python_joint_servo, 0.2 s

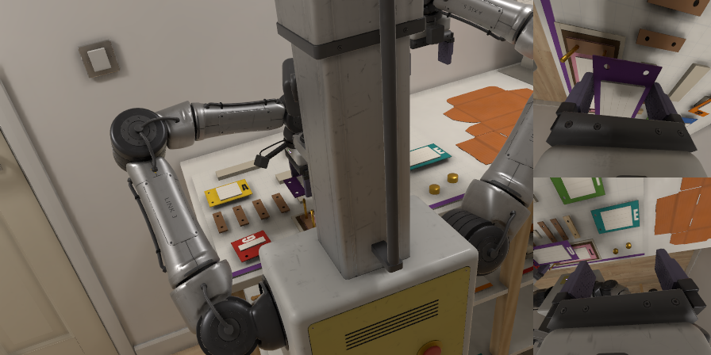R joints 164 49 -133 89 -48 110 -150, 402 -372 273, 0 0 -100, 0 -100 0, 94. L joints 133 13 -100 110 130 -78 -2, 349 -32 95, 1 0 -100, 100 0 1, 79. Torso joints 87. Base. Camera -511 232 684, 83 -17 -53, -30 -94 -16
right.servo_j([2.861, 0.855, -2.321, 1.559, -0.838, 1.928, -2.615])
right.gripper.move(0.094)
left.servo_j([2.325, 0.230, -1.751, 1.920, 2.268, -1.364, -0.027])
left.gripper.move(0.079)
torso.move(0.087)
base.move(0.000, 0.000, 0.000)

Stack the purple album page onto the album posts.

right.servo_j([2.861, 0.853, -2.320, 1.555, -0.838, 1.930, -2.616])
left.servo_j([2.364, 0.215, -1.715, 1.995, 2.309, -1.327, 0.055])
left.gripper.move(0.071)
